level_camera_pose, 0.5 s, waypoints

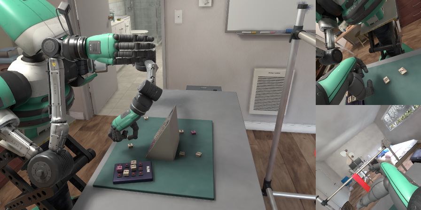R -57 135 686, 84 13 53, 54 -15 -83, 96, tips 15 -12 123, 21 106 124, 4 106 125, -13 107 122, -28 104 102. L -140 511 765, 1 100 -3, 98 0 19, 12, tips 18 -28 106, 17 -67 108, 6 -44 74, -10 -41 64, -22 -39 59. Camera 575, -2 43 90, 100 4 0
R486534422584513553554485417096t500500500i500500500m500500500r500500500l500500500 L465628441501600497598500519012t500500500i500500500m500500500r500500500l500500500

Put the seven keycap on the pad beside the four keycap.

R486534422584514552554485417096 L466632463506597478596500527013t499501500r500501502l501500499
